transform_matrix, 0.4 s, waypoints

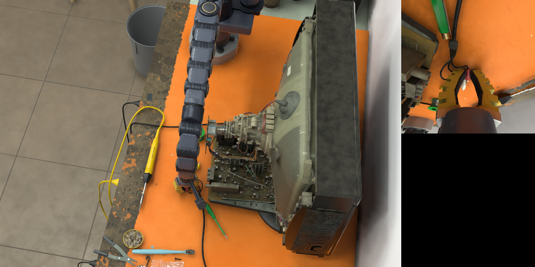R 540 10 17, -12 -3 -99, 49 -87 -4, 10. Camera 1390 167 1752, -51 -7 -86, -18 98 2
matrix: 0.861 0.493 -0.124 0.540 0.494 -0.869 -0.026 0.010 -0.121 -0.039 -0.992 0.017; gripper: 0.010

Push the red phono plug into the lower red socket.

matrix: 0.861 0.494 -0.125 0.539 0.495 -0.869 -0.025 0.010 -0.121 -0.040 -0.992 0.015; gripper: 0.000
